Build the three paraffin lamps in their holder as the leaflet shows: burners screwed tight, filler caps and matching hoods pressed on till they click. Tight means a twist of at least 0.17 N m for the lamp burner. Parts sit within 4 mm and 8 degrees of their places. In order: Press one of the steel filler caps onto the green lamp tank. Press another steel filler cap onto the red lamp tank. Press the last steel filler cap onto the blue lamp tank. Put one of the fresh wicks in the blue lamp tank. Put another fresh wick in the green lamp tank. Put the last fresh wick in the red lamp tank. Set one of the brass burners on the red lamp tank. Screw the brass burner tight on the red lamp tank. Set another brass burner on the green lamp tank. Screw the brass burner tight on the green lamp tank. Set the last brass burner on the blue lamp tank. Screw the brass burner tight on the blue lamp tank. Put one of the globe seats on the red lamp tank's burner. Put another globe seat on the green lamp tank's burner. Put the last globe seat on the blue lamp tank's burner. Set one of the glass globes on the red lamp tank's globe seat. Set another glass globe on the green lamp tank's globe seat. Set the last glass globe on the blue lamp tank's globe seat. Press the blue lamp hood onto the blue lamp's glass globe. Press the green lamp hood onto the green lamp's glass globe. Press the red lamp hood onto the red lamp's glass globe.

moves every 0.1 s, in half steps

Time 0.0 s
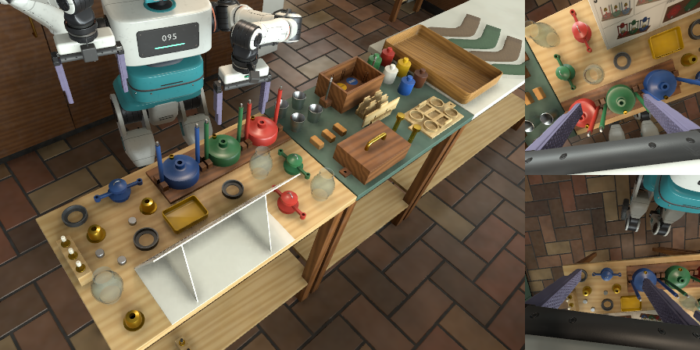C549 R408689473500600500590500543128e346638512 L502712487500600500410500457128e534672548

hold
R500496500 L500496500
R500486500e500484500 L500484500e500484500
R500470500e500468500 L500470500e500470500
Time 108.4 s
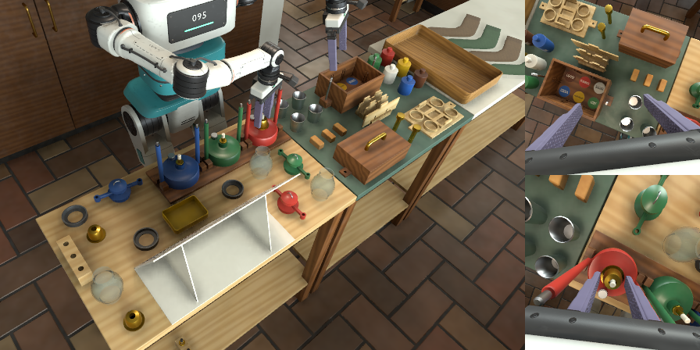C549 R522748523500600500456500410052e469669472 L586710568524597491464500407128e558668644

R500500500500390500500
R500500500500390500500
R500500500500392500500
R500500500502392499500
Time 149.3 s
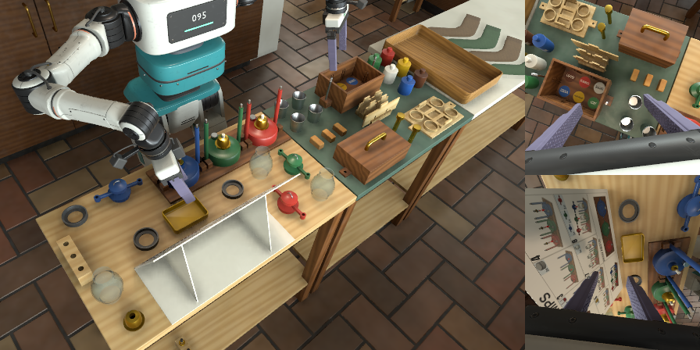C549 R469711413532594511469499595059e386664443 L586710568524597491464500407128e558668644

R456482399503566489507
R456480399499562490500
R456480399497560490500
R456480399497558490500
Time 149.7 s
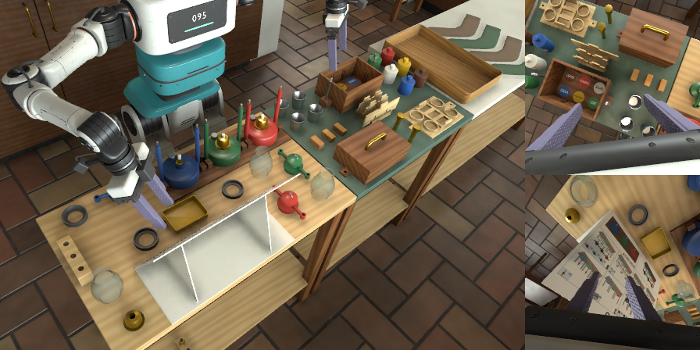C549 R460707390540591493517500599056e380664445 L586710568524597491464500407128e558668644

R454480399497554490500
R452482398495548491500
R453486400496542493500
R454500405496534495500
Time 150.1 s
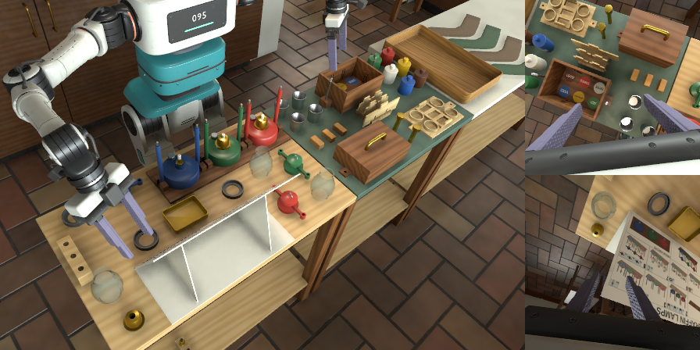C549 R449703368541588477550499586056e381663444 L586710568524597491464500407128e558668644

R461520414495524497500
R468548433496512499500
R478572452498504501500
R489592474
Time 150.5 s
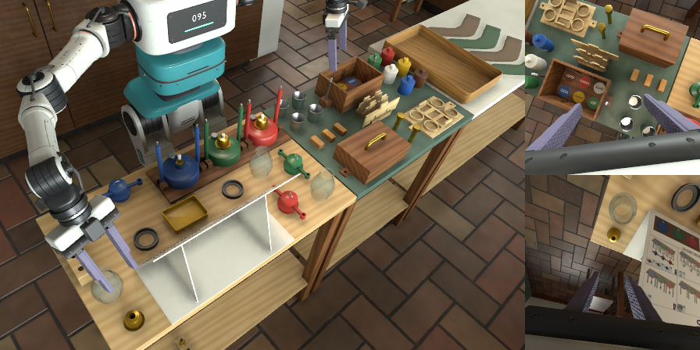C549 R443716354540588473558499582056e388665442 L586710568524597491464500407128e558668644

R497602490
R499606496
R500606500
R503604501
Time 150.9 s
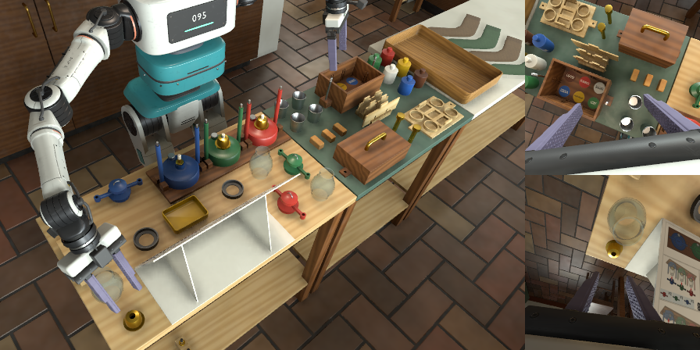C549 R443739354540588473557500582056e389675442 L586710568524597491464500407128e558668644

R500594500
R500570500
R498544501
R500520500
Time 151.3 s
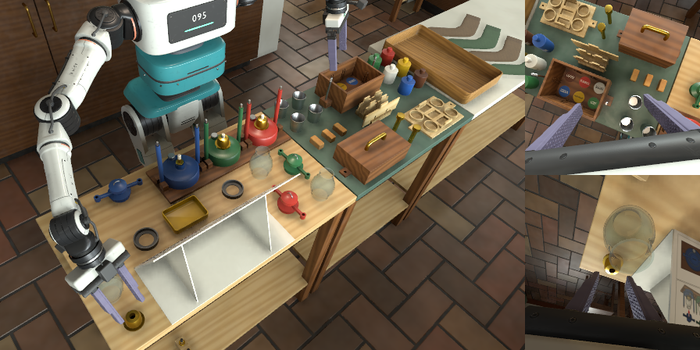C549 R443753354540588472557500582056e392682443 L586710568524597491464500407128e558668644

hold
R500500500
hold
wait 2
R499508498
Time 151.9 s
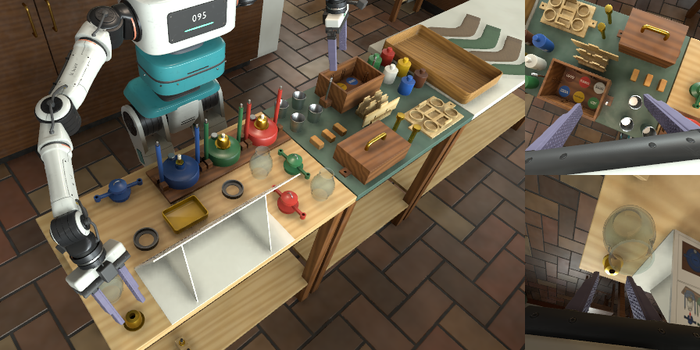C549 R443753354540588472557500582056e393682443 L586710568524597491464500407128e558668644

R497518497
R499534496
R499544498
R500538500
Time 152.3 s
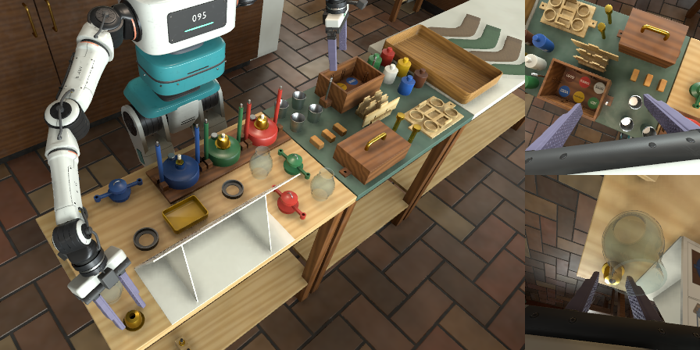C549 R442761353540588473557500582056e397685443 L586710568524597491464500407128e558668644

R500524500
R500510500
R500504500
hold
R500500500500500500478
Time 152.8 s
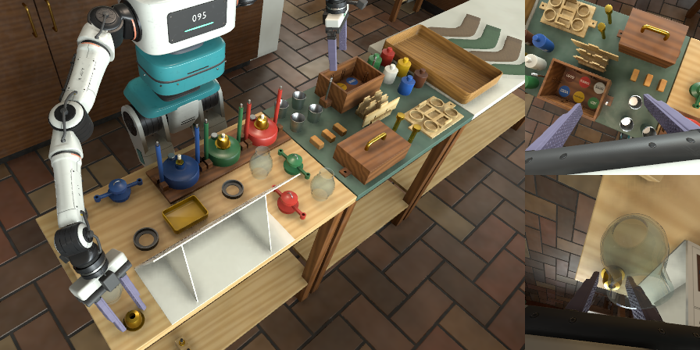C549 R442763353540588472557500582056e399687443 L586710568524597491464500407128e558668644

hold
hold
hold
hold
hold
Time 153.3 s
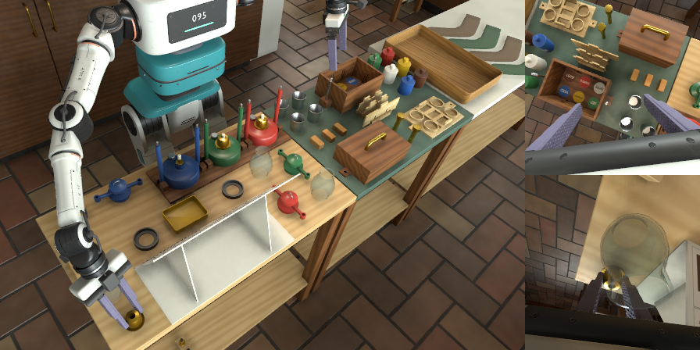C549 R442763353540588472557500582038e399687443 L586710568524597491464500407128e558668644

hold
R500500500500500500495
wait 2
R502486499
R502466499
R498438501
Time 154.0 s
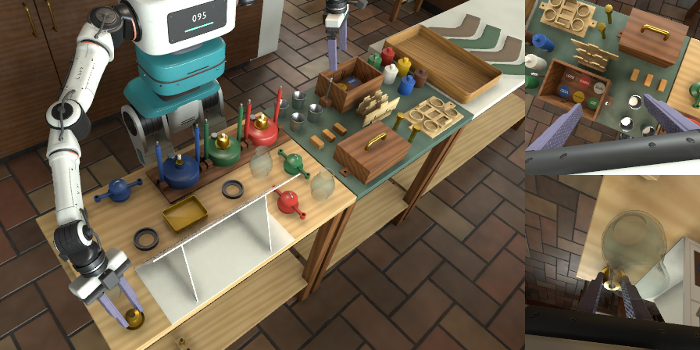C549 R442760353539588472557500582038e397685443 L586710568524597491464500407128e558668644

R498414501
R500400500
R502396499
R500396500
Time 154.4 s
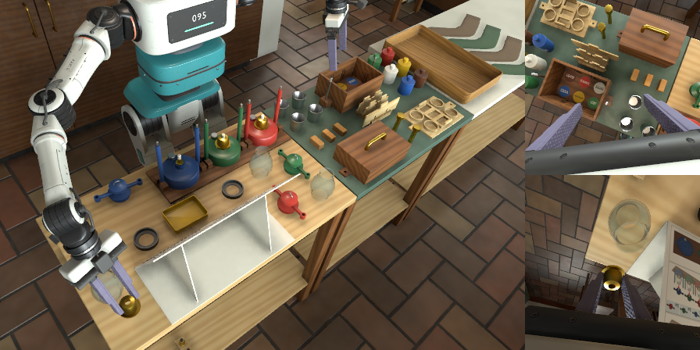C549 R442742353539588472558500582038e390676442 L586710568524597491464500407128e558668644

R499396503
R501396504
R502396508500496500500
R508404525500488500500
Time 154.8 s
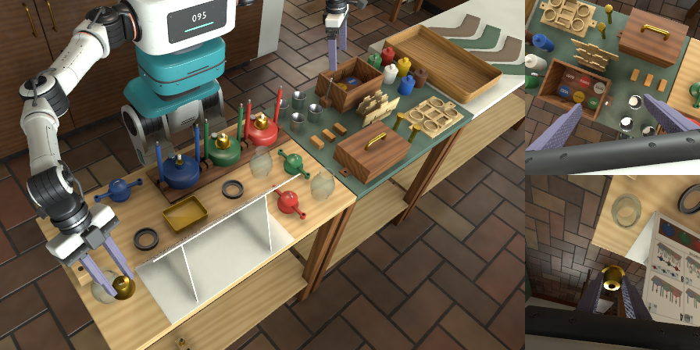C549 R442715354540587473557500582038e389666442 L586710568524597491464500407128e558668644

R510416545500480500500
R514438569500464500500
R519458591502448499500e463488514
R524480606502434499500
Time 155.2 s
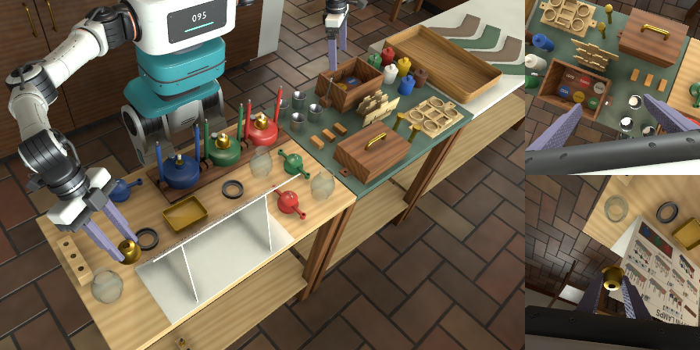C549 R445701368545588483533501594038e382662444 L586710568524597491464500407128e558668644

R525494614502424499500
R523500615502416499500
R520502613502412499500
R520500611502412499500
